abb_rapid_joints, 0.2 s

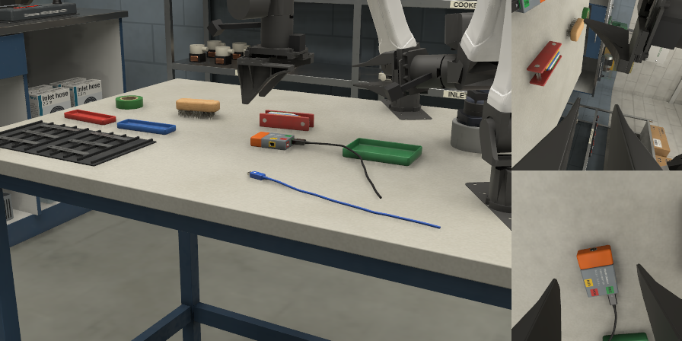R joints 41 30 74 76 90 -112, 407 -56 92, 1 1 -100, -46 -89 -1, 70. L joints 88 -4 161 -58 135 -85, 223 -7 133, 73 -67 -12, 7 -10 99, 30. Camera 470 1230 365, -5 -95 -31, -100 5 -1
T_ROB_R: MoveAbsJ [40.7,29.5,74.0,75.7,90.1,-112.0], vmax, fine, tool0;
T_ROB_R: g_MoveTo 70.3;
T_ROB_L: MoveAbsJ [87.9,-3.6,161.3,-57.8,135.0,-84.7], vmax, fine, tool0;
T_ROB_L: g_MoveTo 29.9;

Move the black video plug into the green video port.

T_ROB_R: MoveAbsJ [40.7,29.5,73.6,76.3,90.2,-112.2], vmax, fine, tool0;
